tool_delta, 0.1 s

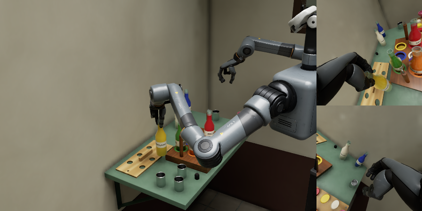R 348 695 1827, 1 100 0, -82 1 57, 32, tips 17 23 123, 26 71 124, 6 71 124, -13 40 66. L -30 741 1437, 0 100 -1, 18 -1 -98, 15, tips 16 -31 123, 25 -62 125, 6 -63 124, -14 -43 56. Base. Camera 960, -2 41 91, 100 5 0

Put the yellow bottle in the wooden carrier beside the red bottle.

R500499500500500500501t500500500i500500500m500500500r500500499 L523455485501500502485t504478492i499514495m500512495r500500500 B500500500
